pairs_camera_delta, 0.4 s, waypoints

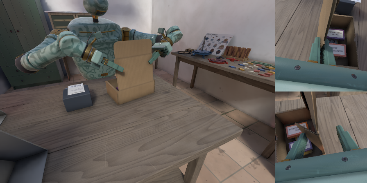R -87 -105 565, 82 36 44, 37 24 -89, 65. L 65 -160 654, -66 74 -15, -51 -29 81, 6. Base. Camera 365, -1 -88 -48

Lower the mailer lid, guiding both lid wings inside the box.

R: position x=+8 y=-4 z=+13 rotation rx=+0.0 ry=-1.2 rz=-0.5 grip=-11 | L: position x=+0 y=+2 z=+1 rotation rx=+0.3 ry=+0.0 rz=-0.2 grip=-6
